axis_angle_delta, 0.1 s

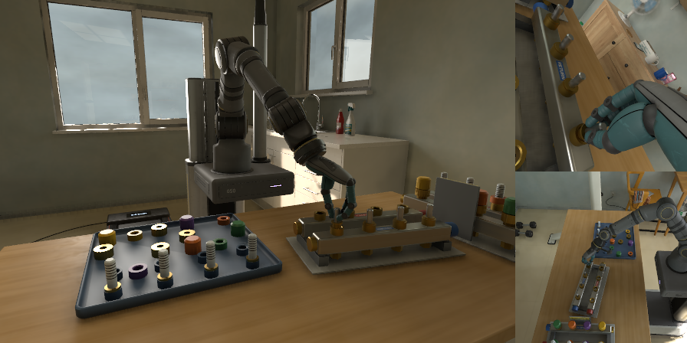R 598 34 102, 5 0 -100, 88 47 5, 3, tips 12 30 104, 21 44 105, 5 48 106. Base. Camera 1050 -328 307, -90 39 -21, 39 92 0

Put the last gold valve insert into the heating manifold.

position: 0.0 0.0 -0.7; gripper: 0.0; thumb: 0.0 0.8 -0.2; index: -0.1 -0.4 -0.1; middle: 0.0 -0.5 -0.2
base: 0.0 0.0 0.0
